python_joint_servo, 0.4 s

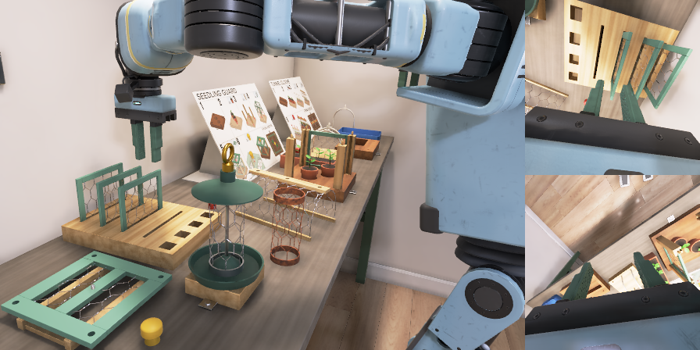R joints 130 66 -108 130 105 -90 61, 330 -290 1122, 0 -1 -100, -1 100 -1, 66. L joints 107 65 -105 80 95 -82 -50, 484 496 1013, 0 0 -100, 90 43 0, 28. Torso joints 507. Base. Camera -199 844 1225, 67 -67 -32, -69 -72 4
right.servo_j([2.271, 1.158, -1.879, 2.265, 1.830, -1.577, 1.063])
right.gripper.move(0.066)
left.servo_j([1.873, 1.134, -1.835, 1.391, 1.653, -1.428, -0.878])
left.gripper.move(0.028)
torso.move(0.507)
base.move(0.000, 0.000, 0.000)

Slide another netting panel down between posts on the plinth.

right.servo_j([2.268, 1.157, -1.882, 2.263, 1.829, -1.575, 1.062])
left.servo_j([1.880, 1.124, -1.867, 1.336, 1.667, -1.409, -0.927])
